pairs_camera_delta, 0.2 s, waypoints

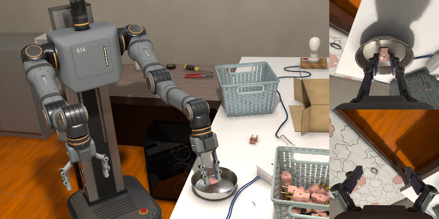R -235 224 1219, 9 90 42, 89 -27 38, 106. L 154 223 1299, 22 97 11, 92 -24 30, 29. Camera 806, -9 -90 -42

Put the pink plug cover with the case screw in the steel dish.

R: position x=+0 y=+0 z=+0 rotation rx=-0.1 ry=+0.0 rz=+0.0 | L: position x=+0 y=+0 z=+0 grip=+15
